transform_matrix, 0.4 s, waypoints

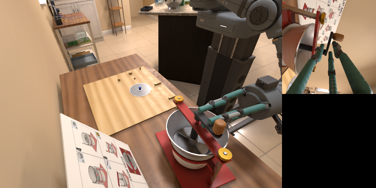R 526 411 217, 99 -16 -4, 16 83 54, 35. Camera 785 586 533, -30 -71 -63, -89 44 -7
matrix: 0.055 0.156 0.986 0.526 0.534 0.830 -0.161 0.411 -0.844 0.535 -0.038 0.217; gripper: 0.035

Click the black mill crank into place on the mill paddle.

matrix: 0.013 0.185 0.983 0.525 0.597 0.787 -0.156 0.411 -0.802 0.589 -0.100 0.211
